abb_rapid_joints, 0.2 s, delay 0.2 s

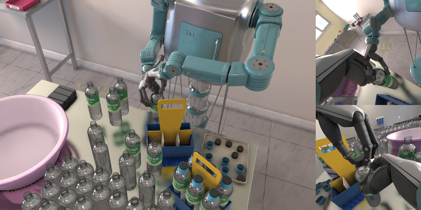R joints -17 13 -17 128 19 -44 53, 364 -65 151, 22 79 -57, 96 -27 0, 51, tips 15 14 124, 21 79 125, 4 80 125. L joints 82 18 -92 98 94 -52 -25, 364 -63 219, 1 1 -100, 19 98 1, 20, tips 16 -29 124, 21 -64 125, 4 -63 125. Torso joints 443. Base. Camera 1123 385 1003, -61 -36 -71, -52 85 2
T_ROB_R: MoveAbsJ [-17.3,12.6,-16.8,128.0,19.0,-43.7,52.9], vmax, fine, tool0;
T_ROB_R: g_MoveTo 50.6;
T_ROB_R: Set_thumb [15.1,13.8,124.3];
T_ROB_R: Set_index [20.8,78.9,125.2];
T_ROB_R: Set_middle [4.0,79.8,124.9];
T_ROB_L: MoveAbsJ [82.2,17.7,-92.3,98.2,94.0,-52.0,-25.4], vmax, fine, tool0;
T_ROB_L: g_MoveTo 19.8;
T_ROB_L: Set_thumb [15.6,-29.0,124.0];
T_ROB_L: Set_index [21.4,-64.4,125.2];
T_ROB_L: Set_middle [3.9,-63.3,125.1];
Set_torso [443.1];
Set_base [0.0,0.0,0.0];

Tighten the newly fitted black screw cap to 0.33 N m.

T_ROB_R: MoveAbsJ [-17.4,12.8,-16.7,128.1,19.1,-43.6,52.9], vmax, fine, tool0;
T_ROB_R: g_MoveTo 35.8;
T_ROB_R: Set_thumb [16.4,42.8,118.2];
T_ROB_R: Set_index [20.6,59.7,121.8];
T_ROB_R: Set_middle [4.4,71.0,123.0];
T_ROB_L: MoveAbsJ [79.3,9.8,-87.1,82.0,109.6,-70.0,-63.7], vmax, fine, tool0;
T_ROB_L: g_MoveTo 4.9;
T_ROB_L: Set_thumb [16.8,-54.3,115.0];
T_ROB_L: Set_index [20.2,-46.3,119.0];
T_ROB_L: Set_middle [4.6,-53.3,121.1];
Set_base [0.0,0.1,0.0];
